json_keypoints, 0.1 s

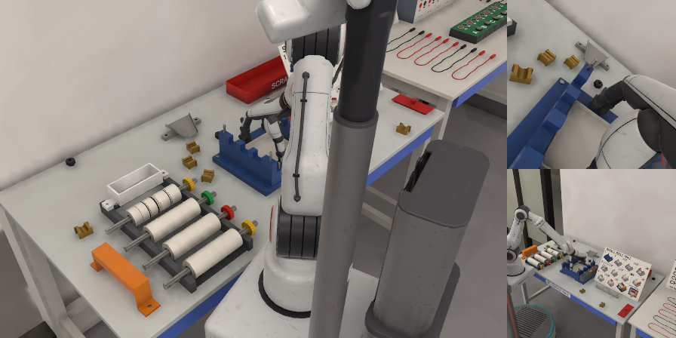R 383 -423 854, 0 -2 -100, 97 -25 0, 133, tips 22 -10 176, 34 145 178, 9 145 178, -14 58 88, -31 57 81. Base. Camera -212 651 1762, 39 -67 -63, -86 -50 0
{"arm": {"points": [383.2, -421.2, 974.2, 309.1, -403.9, 853.9, 457.5, -442.4, 854.6], "thumb": [21.6, -9.6, 176.5], "index": [34.0, 144.9, 178.0], "middle": [8.9, 145.0, 177.9], "ring": [-14.0, 57.8, 88.1], "little": [-31.0, 56.7, 81.1]}, "base": [0.0, 0.0, 0.000]}

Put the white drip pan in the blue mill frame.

{"arm": {"points": [384.0, -421.5, 991.9, 308.6, -403.5, 871.6, 459.4, -443.3, 872.2], "thumb": [21.6, -9.2, 176.0], "index": [34.0, 142.4, 178.0], "middle": [8.9, 142.9, 177.9], "ring": [-14.0, 57.3, 92.0], "little": [-30.5, 56.2, 83.5]}, "base": [0.1, 0.1, 0.000]}
